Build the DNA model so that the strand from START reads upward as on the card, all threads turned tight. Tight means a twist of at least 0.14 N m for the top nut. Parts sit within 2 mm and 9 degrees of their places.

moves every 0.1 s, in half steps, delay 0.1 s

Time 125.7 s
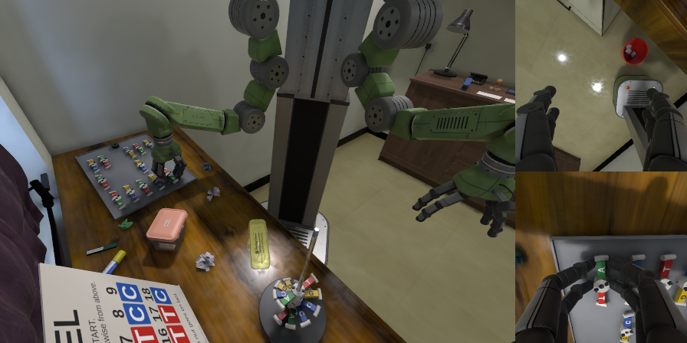C539 R424642412496600503429500429015t518485647i518516647m482520647r482480647e493597444 L617608338500600500404500528126t518574647i518426647m482426647r482574647e595574406

Rt500509496i500486494m500484494r500516494
Rt500518491i500474487m500471487r500529487
R500498500t500524487i500467481m500464480r500537480
R500490500t500522488i500470482
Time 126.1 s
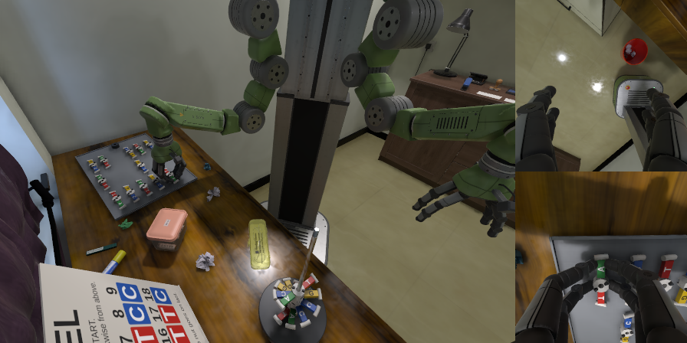C539 R424642412497600504429500429007t518489645i518512645m482517646r482482646e493597444 L617608338500600500404500528126t518574647i518426647m482426647r482574647e595574406

R500476500
R501466498500498500500
R504458481500492500500
R506454462498486499500
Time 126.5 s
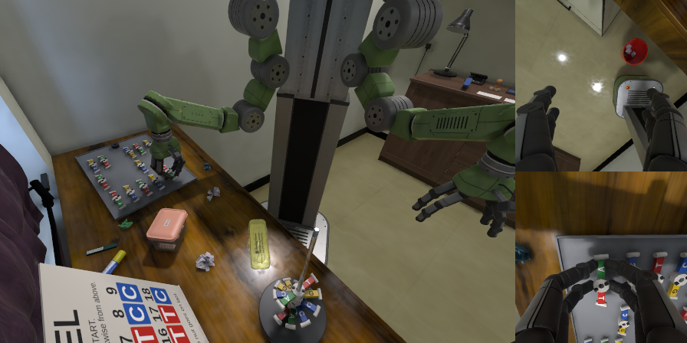C539 R424637411496600504430500429006t518490645i518511645m482517646r482483646e492596444 L617608338500600500404500528126t518574647i518426647m482426647r482574647e595574406

R513450440498480496500
R519448425498474496500
R526446413498468499500
R534444404498462499500
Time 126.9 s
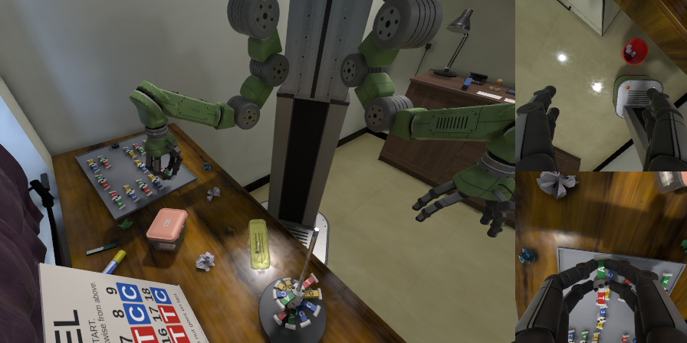C539 R427628399497600502440500420006t518490645i518511645m482517646r482483646e488591440 L617608338500600500404500528126t518574647i518426647m482426647r482574647e595574406

R543440397500458500500
R547440395500456500500
R550440393499452502500
R553438392499450502500
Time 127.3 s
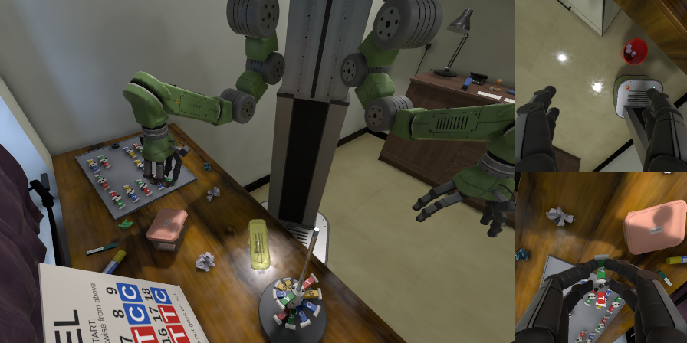C539 R437614375496600502471501404006t518490645i518511645m482517646r482483646e484582431 L617608338500600500404500528126t518574647i518426647m482426647r482574647e595574406

R557438394498448503500
R558438395498446503500
R563436398498446503500
R566432402497446501500t500520489i500471484m500465480r500536480
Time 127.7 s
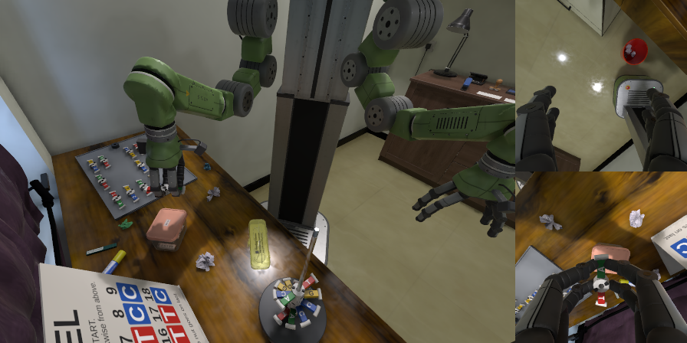C539 R447603355493600501504501400006t518490645i518511645m482517646r482483646e482570418 L617608338500600500404500528126t518574647i518426647m482426647r482574647e595574406

R572430408497446501500
R575428414497448501500
R579426419497450501500
R582424426497450501500
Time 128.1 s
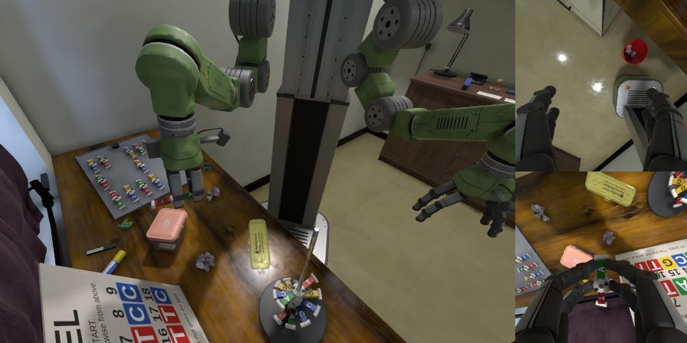C539 R465587332492600497546501411006t518490645i518511645m482517646r482483646e485557404 L617608338500600500404500528126t518574647i518426647m482426647r482574647e595574406

R589424432497452498500
R593426439497454498500
R593432446498458499500
R594440452497460501500
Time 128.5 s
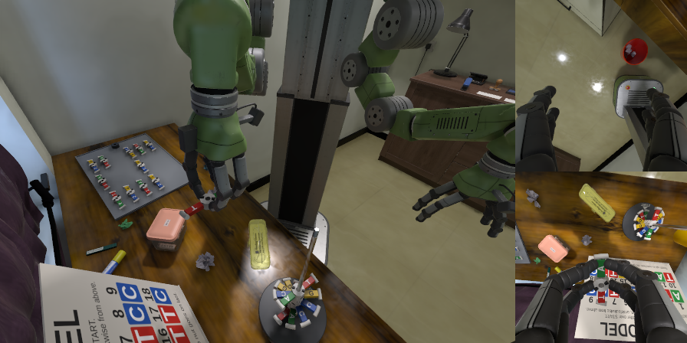C539 R484571318494600494574501432005t518490645i518511645m482517646r482483646e491543393 L617608338500600500404500528126t518574647i518426647m482426647r482574647e595574406

R593452458498464499500
R589464465498468499500
R583480470498470499500e536466475 Le501502498
R577494476499474497500
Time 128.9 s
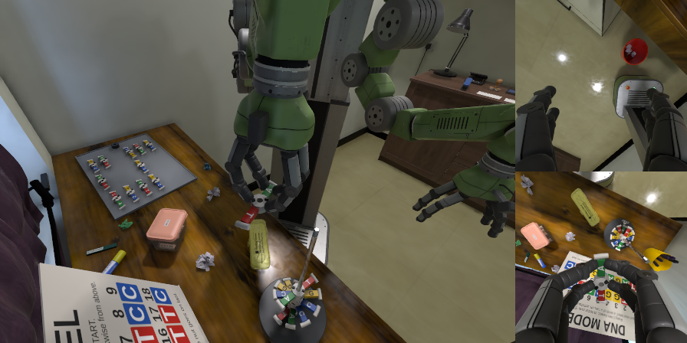C539 R504562309495600493588501453005t518490645i518511645m482517646r482483646e500533384 L617609338500600500404500528126t518574647i518426647m482426647r482574647e595574406

R568504480500478496500
R559512484502482497500
R546514490501486498500
R534514494501490498500
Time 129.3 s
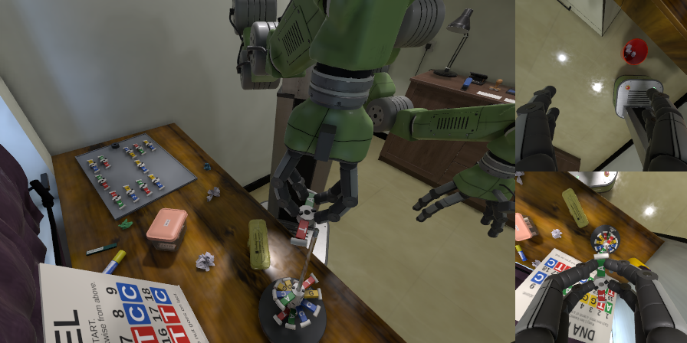C539 R519564305497600495595501468005t518490645i518511645m482517646r482483646e507529380 L618608338500600500404500528126t518574647i518426647m482426647r482574647e595574406

R517510499t501518491i500475487m500467482r500533482
R503508502t501513494i500482492m500474487r500527487
R498506503
Rt500513494
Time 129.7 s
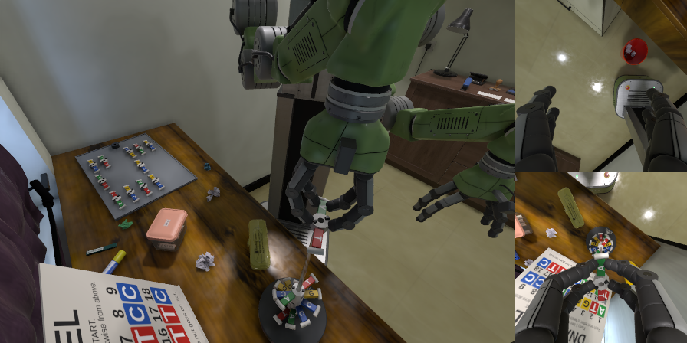C539 R523566305498600495596500471006t519489645i518512645m482517646r482483646e509530379 L617609338500600500404500528126t518574647i518426647m482426647r482574647e594574406

Ri500481491
hold
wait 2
R497498505
hold
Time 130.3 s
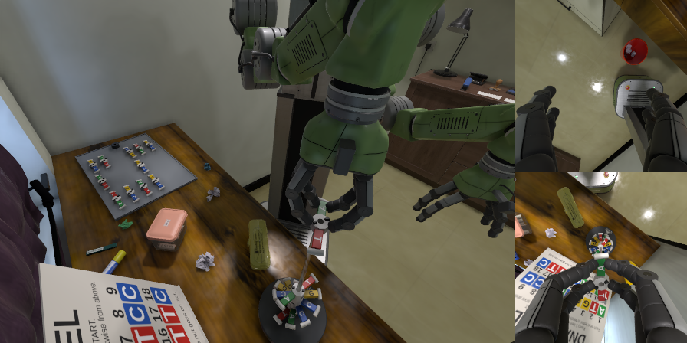C539 R523566304498600495596500471006t519489645i518512645m482517646r482483646e509531379 L618609338500600500404500528126t518574647i518426647m482426647r482574647e595574406

R497498505
hold
R498498503
hold
R499498502497500501500
hold
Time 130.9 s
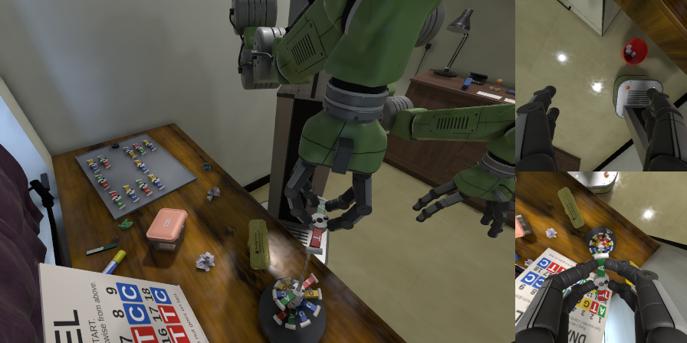C539 R522566305498600495596500471006t519489645i518512645m482517646r482483646e509531379 L617609338500600500404500528126t518574647i518426647m482426647r482574647e595574406

R498496503495500501500
R498496503492502502500
R498496503492502502500
R498498503493500503500
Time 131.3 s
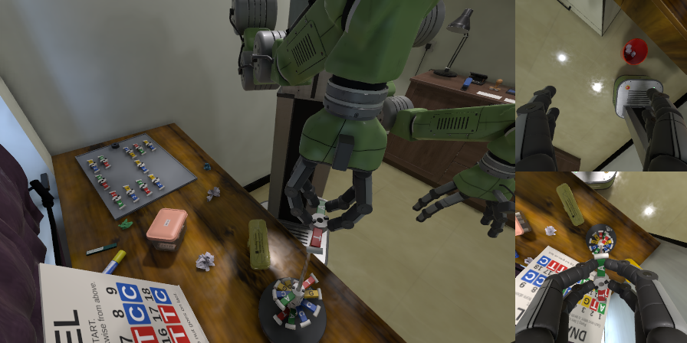C539 R522566304497600492596500470006t519489645i518512645m482517646r482483646e509533380 L617609338500600500404500528126t518574647i518426647m482426647r482574647e595574406

hold
hold
hold
R499500502
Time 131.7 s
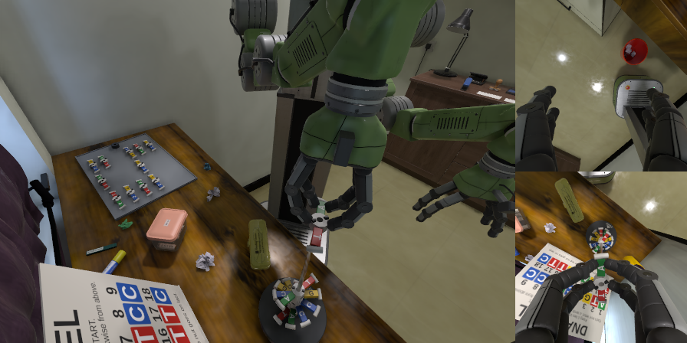C539 R522566304496599488595500470006t519489645i518512645m482517646r482483646e510534381 L617609338500600500404500528126t518574647i518426647m482426647r482574647e595574406

R498504503
R498508503
R498510503
R498512503
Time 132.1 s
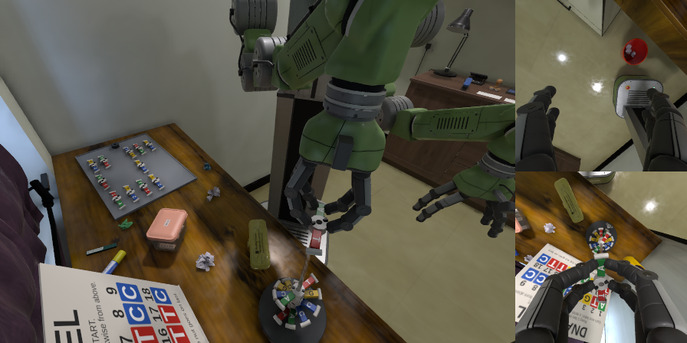C539 R522567304496599489595500470006t519489645i518512645m482517646r482483646e510535381 L617608338500600500404500528126t518574647i518426647m482426647r482574647e595574406

R498516503
hold
R499510502t500515493i500478490m500470484r500531484
Rt500513494i500482492m500473486r500527486
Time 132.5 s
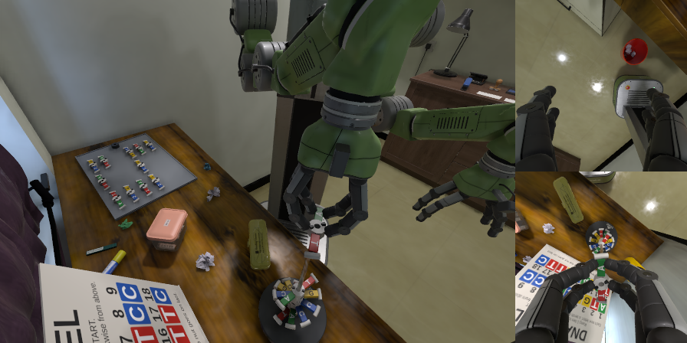C539 R522570304496599488595501470006t519489645i518512645m482517646r482483646e509538381 L617608338500600500404500528126t518574647i518426647m482426647r482574647e595574406

R499498502498502499500
Rt500515493i500478490m500470484r500531484
Rt500518491i500475487m500467481r500534481
Rt500500498i500493496m500465480r500535480
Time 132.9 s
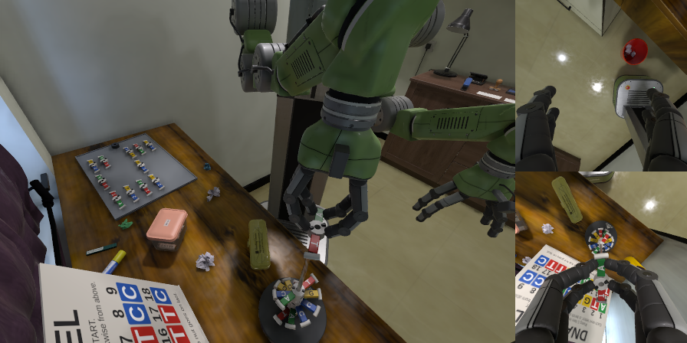C539 R522570304496599488595500469006t519489645i518512645m482517646r482483646e509538381 L617608338500600500404500528126t518574647i518426647m482426647r482574647e595574406

Rt500484501i500508500m500476489r500524489
Rt500477504i500514504
Rt500477504i500514504
Rt500477501i500515503
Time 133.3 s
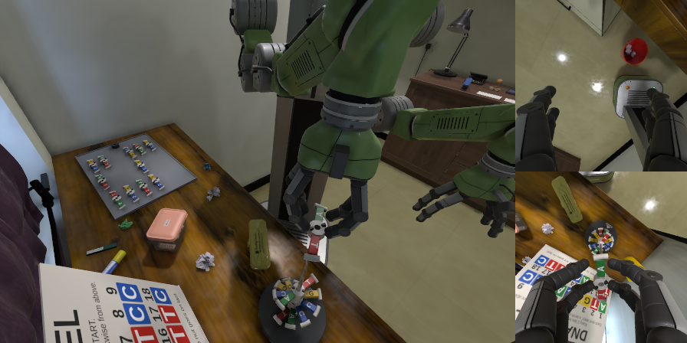C539 R522570304496599488595500469033t519471648i518520647m482517646r482482646e509538381 L617609338500600500404500528126t518574647i518426647m482426647r482574647e595574406

Rt500480499i500515502
Rt500483497i500515501m500485494r500515494
Rt500491498i500515500
Ri500515500
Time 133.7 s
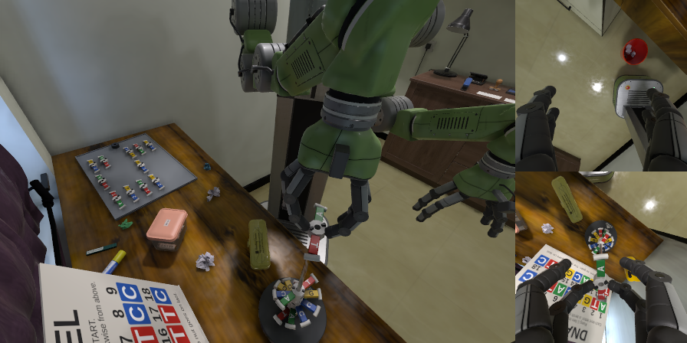C539 R522570304496599488595500469074t519447647i518538650m482517646r482482646e509538381 L617608338500600500404500528126t518574647i518426647m482426647r482574647e595574406

R498498503
hold
hold
hold
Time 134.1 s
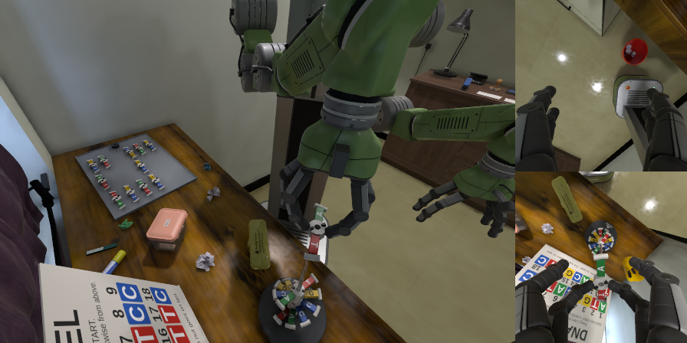C539 R522570304496599488595500469088t519445646i518550650m482517646r482482646e509538381 L617609338500600500404500528126t518574647i518426647m482426647r482574647e595574406

R498508503
R498518503497500501500
R498534503493500503500
R500546504488500504500
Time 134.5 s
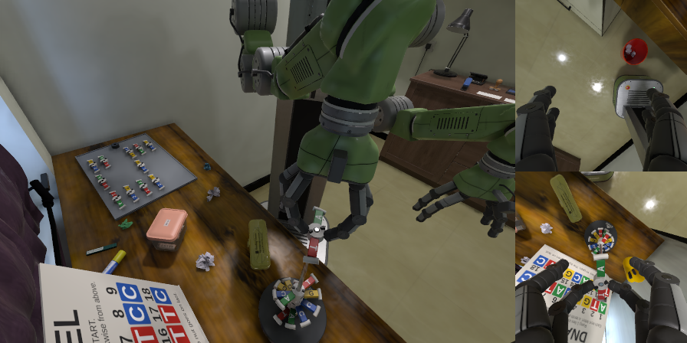C539 R522572304496599487595500469089t519445646i518550650m482517646r482482646e509540382 L617609338500600500404500528126t518574647i518426647m482426647r482574647e595574406

R500564504484500504500
R499576506480500507500
R499586506473500510500
R500588504468500511500
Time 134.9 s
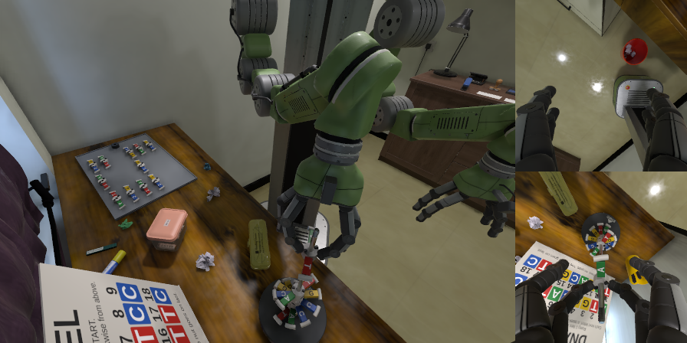C539 R522587304491596474595500469089t519445646i518550650m482517646r482482646e510555388 L617608338500600500404500528126t518574647i518426647m482426647r482574647e595574406

R500586504477500507500
R498580503
R497572501503500499500
R497564501509500496500
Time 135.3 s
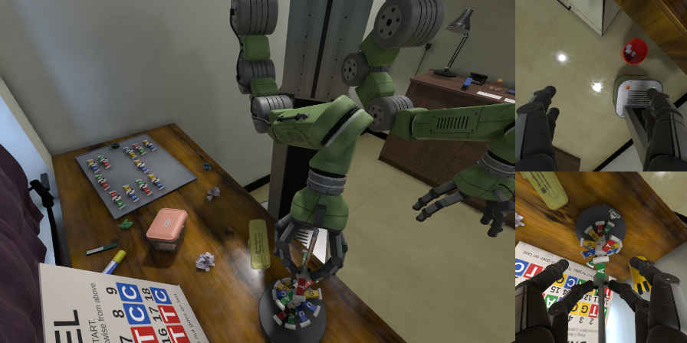C539 R522605304487592463595500469089t519445646i518550650m482517646r482482646e510573397 L617608338500600500404500528126t518574647i518426647m482426647r482574647e595574406

R497550501
R498536503
R498524503501500498500
R499514502
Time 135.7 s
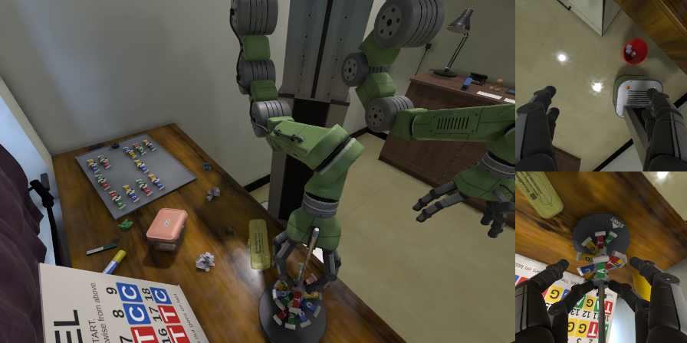C539 R522614304489593466595500469089t519445646i518550650m482517646r482482646e509576398 L617609338500600500404500528126t518574647i518426647m482426647r482574647e595574406

hold
hold
hold
Rt500497500i500511497m500506500r500493500
Ri500513497m500507499r500493499
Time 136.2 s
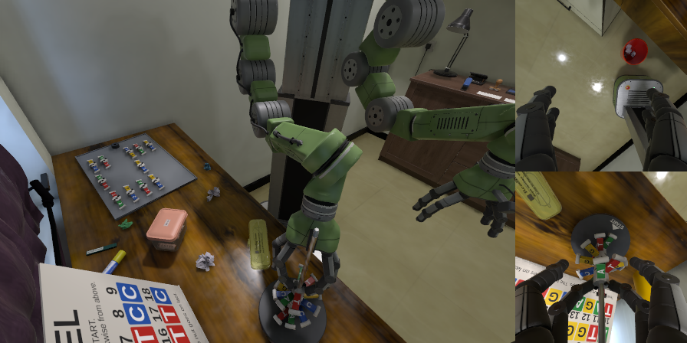C539 R522616304489594467595500469089t519445646i518551650m482518646r482482646e509576397 L617609338500600500404500528126t518574647i518426647m482426647r482574647e595574406

Ri500512497m500507499r500493499
Ri500506499m500509500r500492500
Rm500504501r500496501
Rr500499501
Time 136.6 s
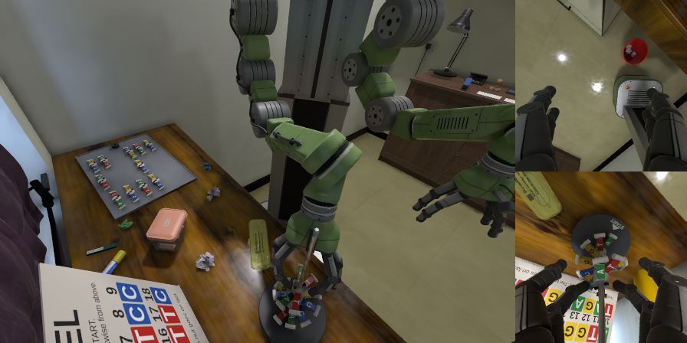C539 R522616304489594467595500469105t519443646i518564647m482526645r482473645e509576397 L617609338500600500404500528126t518574647i518426647m482426647r482574647e595574406

Rm500499501r500501501
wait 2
R498486503t500510500i500498500m500498500r500502500
R499472506503500499500t500515500i500492500m500497500r500504500
R502460513505500499500t500517500i500488500m500497500
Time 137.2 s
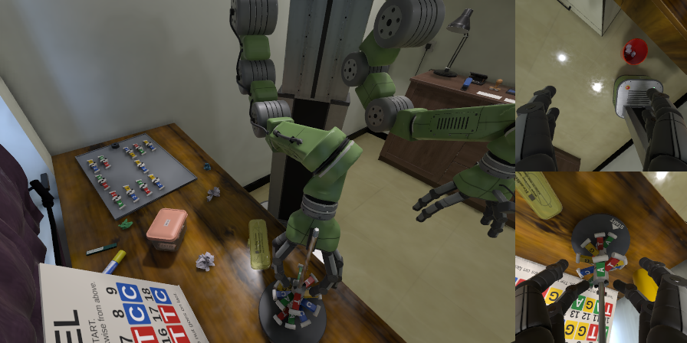C539 R522615304490594467595500469098t519448647i518563647m482526646r482474646e509576397 L617609338500600500404500528126t518574647i518426647m482426647r482574647e595574406

R502454520505498499500t500513500i500488500
R490460529505496499500t500512500i500488500
R473466537505494499500t500512500i500488500
R453474544508492498500t500512500i500488500
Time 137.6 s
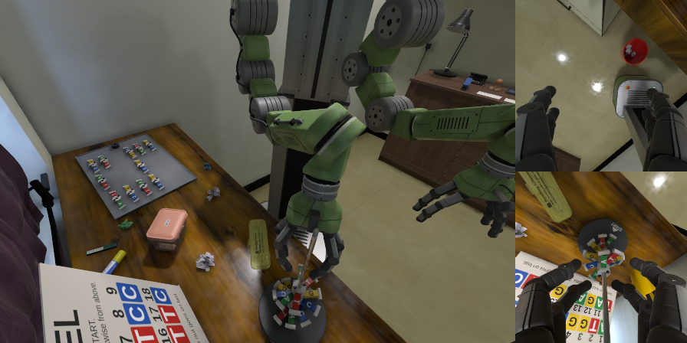C539 R521606309491595470596500471066t519466647i518548647m482523646r482477646e509573397 L618609338500600500404500528126t518574647i518426647m482426647r482574647e595574406

R438482549508488498500t500505500i500488500
R423488554508486498500t500505500i500488500
R411494559510484499500i500488500
R402498562512482500500i500488500
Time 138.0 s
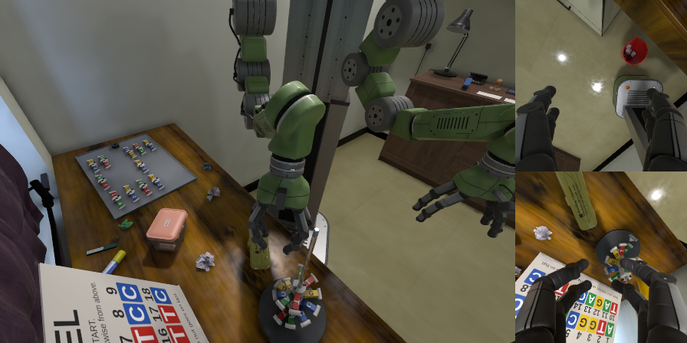C539 R508603319495597474598499480042t519476647i518534647m482523646r482477646e502574404 L617609338500600500404500528126t518574647i518426647m482426647r482574647e595574406

R394502567512480500500t500504499i500496499m500494499r500505499
R388508570510478499500t500510497i500489497m500485496r500514496
R386510574510476499500t500499500i500497500m500501500r500499500
R387512577511474502500
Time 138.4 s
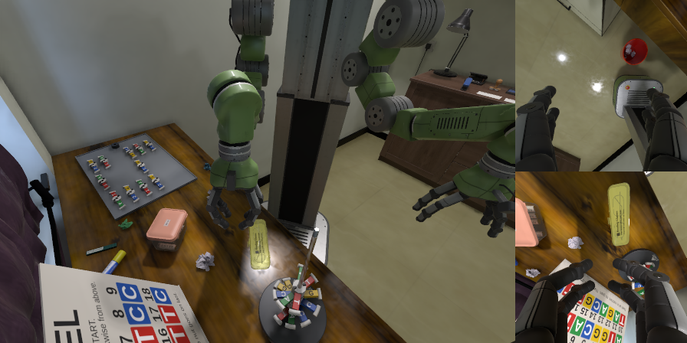C539 R485604333500598480600499495023t519483645i518523645m482515644r482485644e493574414 L617608338500600500404500528126t518574647i518426647m482426647r482574647e595574406

R387514579511474502500
R389518580511472502500m500504501
R390522583510472503500
R394526588508472502500
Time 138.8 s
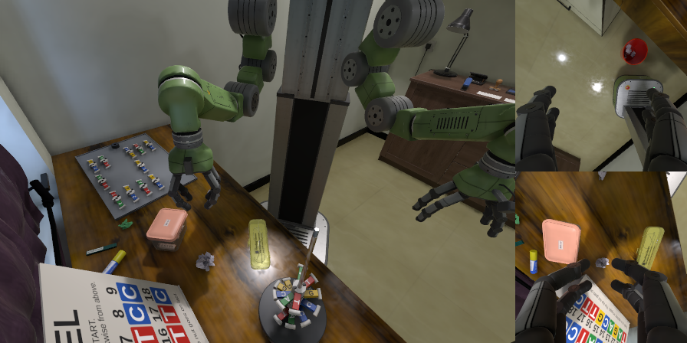C539 R462607349503599487599499515030t519477646i518523647m482523646r482477646e488573423 L617608338500600500404500528126t518574647i518426647m482426647r482574647e595574406

R397528590508470502500
R401532592507470504500
R405534592505472503500
R411538594505472503500
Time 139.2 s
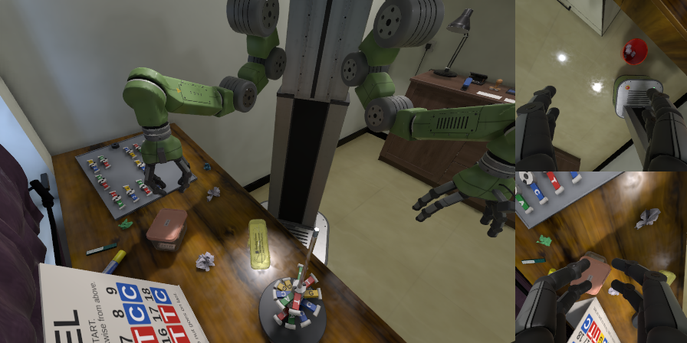C539 R440613368504600492593499536030t519477646i518523647m482523646r482477646e484572430 L617608338500600500404500528126t518574647i518426647m482426647r482574647e595574406

R417542595504472505500
R423544594502474504500
R429544591502476504500
R438542584502478504500
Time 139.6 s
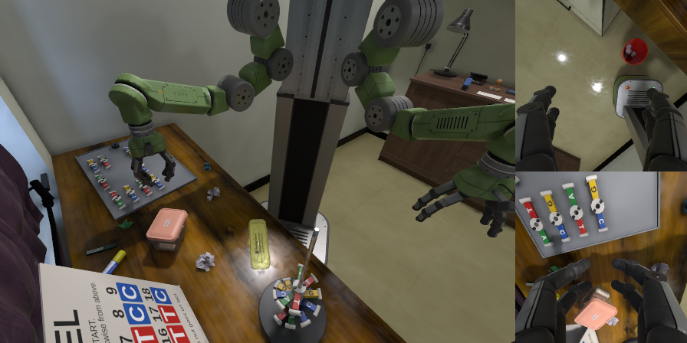C539 R423622387504600494585500553030t519477646i518523647m482523646r482477646e482573435 L617608338500600500404500528126t518574647i518426647m482426647r482574647e595574406

R447540578502478504500
R453538570503480502500
R462534563502484501500
R472526551501488503500
